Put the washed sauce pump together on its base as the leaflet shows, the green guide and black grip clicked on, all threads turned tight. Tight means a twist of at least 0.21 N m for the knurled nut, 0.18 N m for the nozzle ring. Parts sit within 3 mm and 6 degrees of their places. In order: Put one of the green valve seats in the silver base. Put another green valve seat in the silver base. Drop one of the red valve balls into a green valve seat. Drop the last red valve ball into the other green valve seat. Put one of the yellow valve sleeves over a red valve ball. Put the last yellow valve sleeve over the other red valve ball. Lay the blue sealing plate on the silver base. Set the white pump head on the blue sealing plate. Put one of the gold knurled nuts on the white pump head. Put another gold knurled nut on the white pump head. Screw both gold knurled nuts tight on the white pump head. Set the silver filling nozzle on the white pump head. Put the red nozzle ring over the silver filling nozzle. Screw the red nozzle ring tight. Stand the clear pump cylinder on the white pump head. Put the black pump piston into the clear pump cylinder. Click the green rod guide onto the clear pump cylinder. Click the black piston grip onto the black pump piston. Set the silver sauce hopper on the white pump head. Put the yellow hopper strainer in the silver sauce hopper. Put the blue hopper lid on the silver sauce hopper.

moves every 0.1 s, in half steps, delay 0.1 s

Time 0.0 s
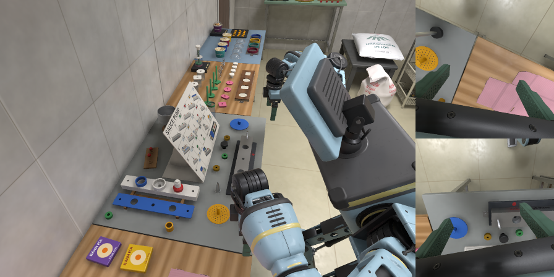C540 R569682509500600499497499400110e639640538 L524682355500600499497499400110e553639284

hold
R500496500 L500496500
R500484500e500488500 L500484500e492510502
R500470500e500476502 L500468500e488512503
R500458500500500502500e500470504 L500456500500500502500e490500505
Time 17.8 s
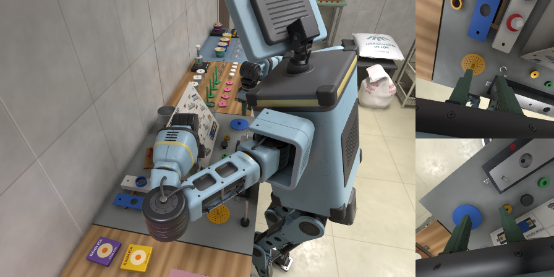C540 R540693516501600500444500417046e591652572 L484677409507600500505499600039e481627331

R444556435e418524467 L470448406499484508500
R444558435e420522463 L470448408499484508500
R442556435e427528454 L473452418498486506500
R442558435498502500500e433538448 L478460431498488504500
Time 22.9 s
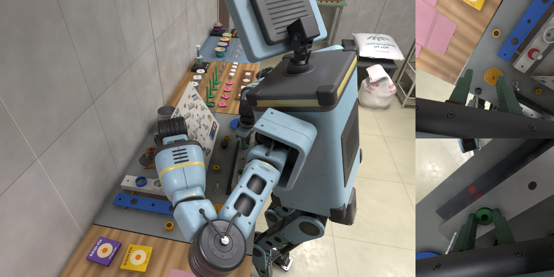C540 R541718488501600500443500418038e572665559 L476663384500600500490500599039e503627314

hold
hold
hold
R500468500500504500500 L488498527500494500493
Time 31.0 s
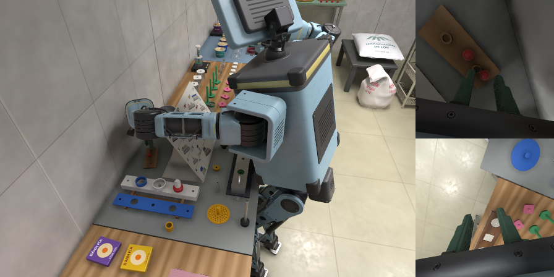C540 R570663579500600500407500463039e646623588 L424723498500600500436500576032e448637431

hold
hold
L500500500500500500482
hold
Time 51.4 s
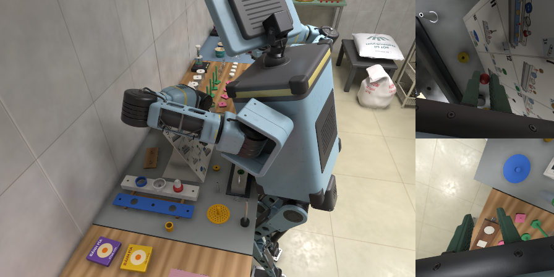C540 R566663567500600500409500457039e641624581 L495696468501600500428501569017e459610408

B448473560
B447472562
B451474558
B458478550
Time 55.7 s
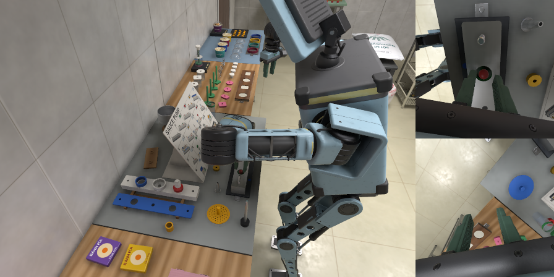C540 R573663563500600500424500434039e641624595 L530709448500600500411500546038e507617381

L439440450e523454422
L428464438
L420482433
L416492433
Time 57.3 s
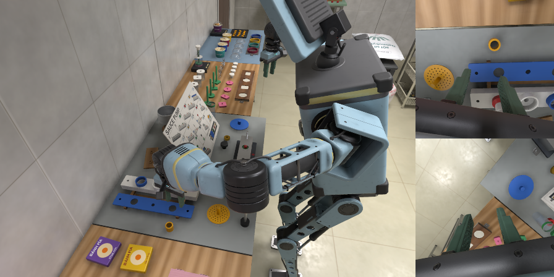C540 R573663563500600500424500434039e641624595 L464702393500600500411500546046e519620348

L473568480
L489558491
L496532498
hold
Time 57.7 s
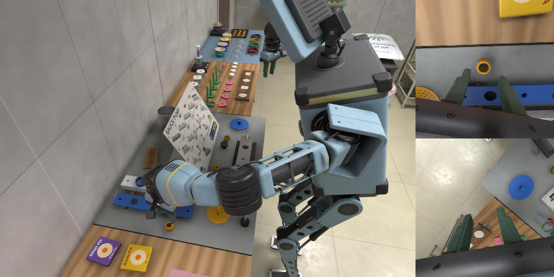C540 R573663563500600500424500434039e641624595 L459715389500600500411500546046e517627351

hold
hold
L504528502
L506552502
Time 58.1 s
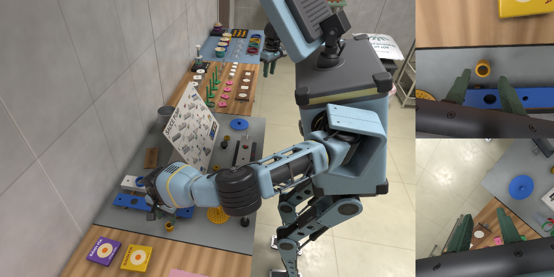C540 R573663563500600500424500434039e641624595 L459718390500600500411500546046e517628351

L506558502
L500544502e495518512
L502526500e495508510
hold
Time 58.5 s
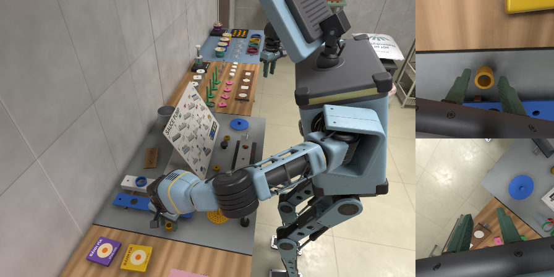C540 R573663563500600500424500434039e641624595 L460728390500600500411500546046e515632353

L500500500
L500502500500500500475
hold
hold
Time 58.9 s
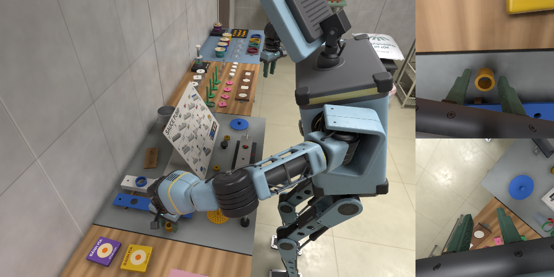C540 R573663563500600500424500434039e641624595 L460728390500600500411500546037e515632354

hold
hold
hold
L500470502
L502438504500500500490
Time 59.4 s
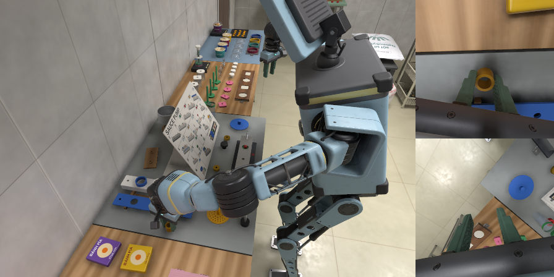C540 R573663563500600500424500434039e641624595 L460727390500600500411500546028e515632354

L513416509
L527414520e515450477
L546426537e515450481
L561446550
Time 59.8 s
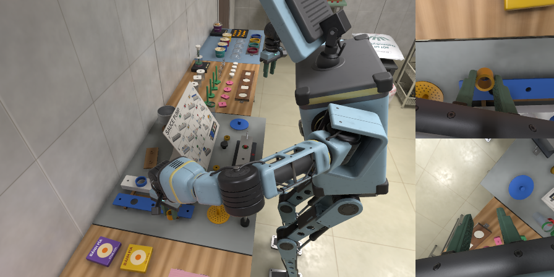C540 R573663563500600500424500434039e641624595 L465708394499600500411499546028e519621348

L574470560
L578486563
L578494565e495486510
L578498565e491488517
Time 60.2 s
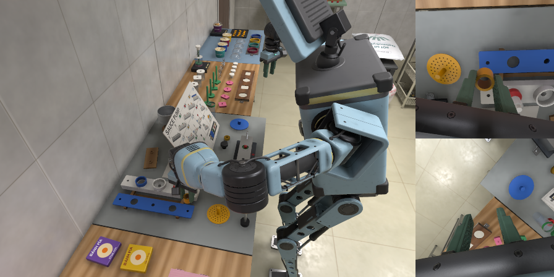C540 R573663563500600500424500434039e641624595 L482704408499600500411500546028e519617348

L580502565e487490523
L578498567e484490531
L580502567e480492537
L580500565e479494543
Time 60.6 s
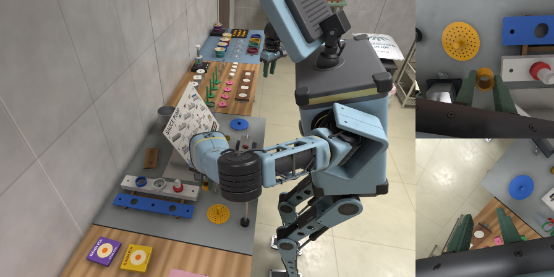C540 R573663563500600500424500434039e641624595 L499704422499600500411500546028e516615354

L582500565e477496550
L578500565e476498558
L578500565e476498566
L580504565e477502574
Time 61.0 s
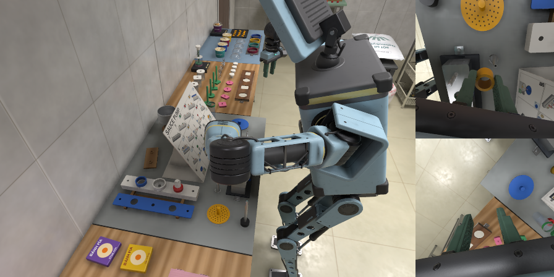C540 R573663563500600500424500434039e641624595 L516704436500600500411500546028e511614367

L576508563e479508579
L570516556e481516575
L549524539e488520557
L530526524
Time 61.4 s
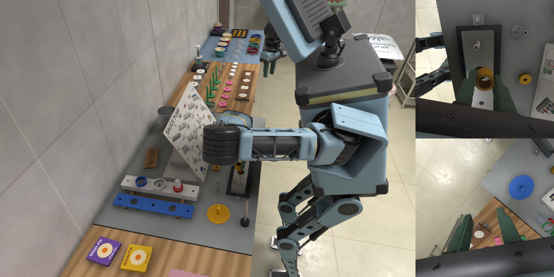C540 R573663563500600500424500434039e641624595 L531707447500600499411500546028e507617382

L511516511
hold
hold
hold
hold
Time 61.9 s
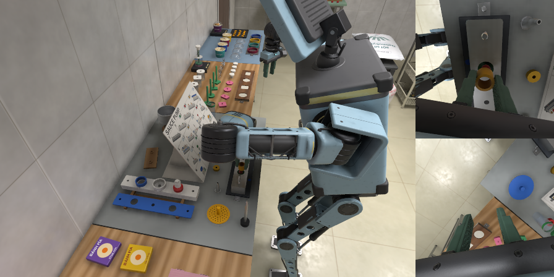C540 R573663563500600500424500434039e641623595 L532709449500600500411500546028e506619385

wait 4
L496512498
L496524498
L498526498
L500518500
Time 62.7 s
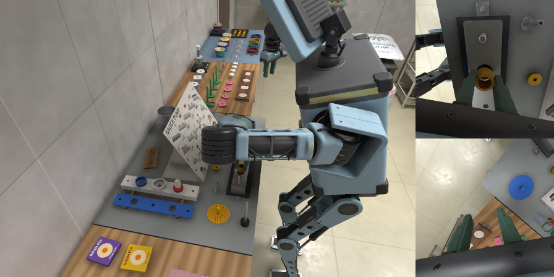C540 R573663563500600500424500434039e641623595 L531713448500600500411500546028e506622385

L500514500
L500514500
hold
hold
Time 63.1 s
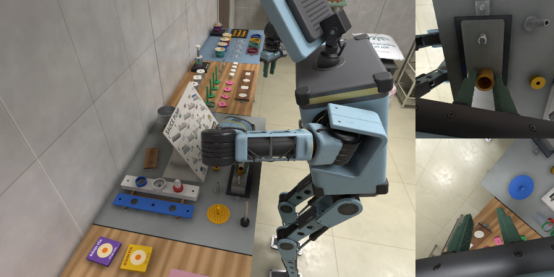C540 R573663563500600500424500434039e641623595 L532716448500600500411500546028e506623385

L500500500
hold
L500500500500500500512
hold
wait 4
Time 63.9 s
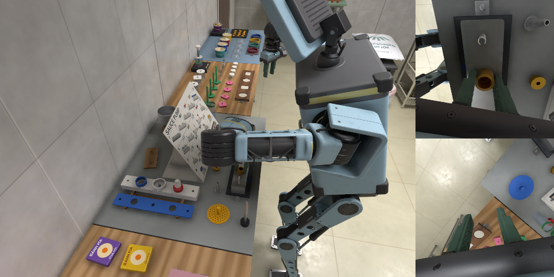C540 R573663563500600500424500434039e641623595 L531716448500600500411500546040e506623385

hold
hold
R500494500500500500506 L500468500
R500488500 L500434498
R500490500 L495410490e510434471
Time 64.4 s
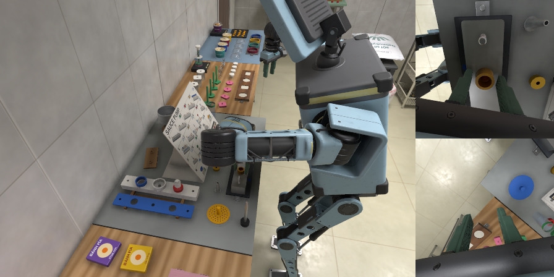C540 R573663563500600500424500434046e641623595 L531713448500600500411500546040e506622385

L491404477e517430455
L479412455e526442428
L468428436e534456406
L461456418
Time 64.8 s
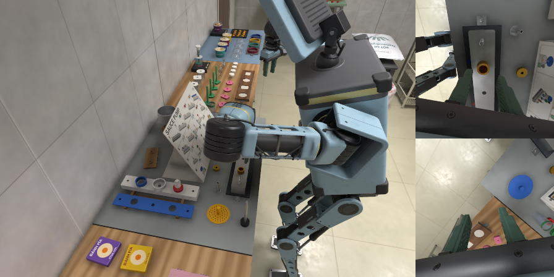C540 R573661563500600500424500434045e641624595 L529694443500600500411500546040e510608374

L454474409
L458488400
R500498500 L464488398
L474484397e572514395
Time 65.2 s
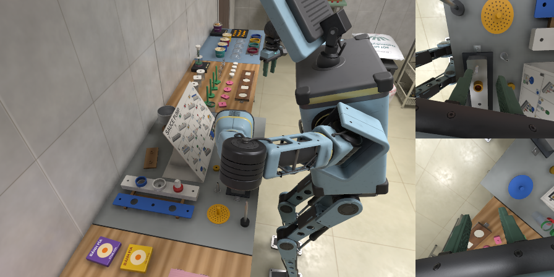C540 R573661563500600500424500434045e641623595 L520687424500600500411500546040e520607350

L486476397e580516405
L500466400e588524406
L510460401e595536416
L522456404e598546426
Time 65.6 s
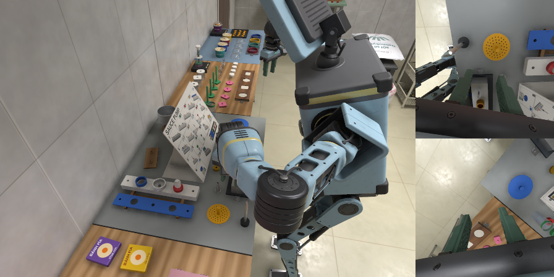C540 R573661563500600500424500434045e641624595 L517681402500600501411500546040e538612329

L530450408e600558436
L532448410
L533450412
L529452420
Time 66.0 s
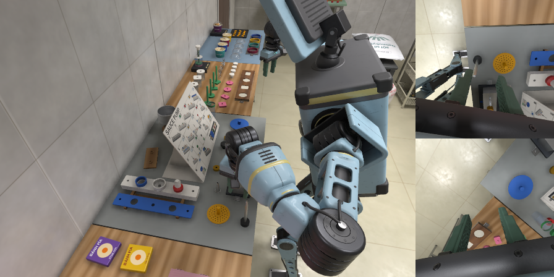C540 R573661563500600500424500434045e641624595 L522671382500600501411500546040e560624315

L526462432
L513476459
hold
hold
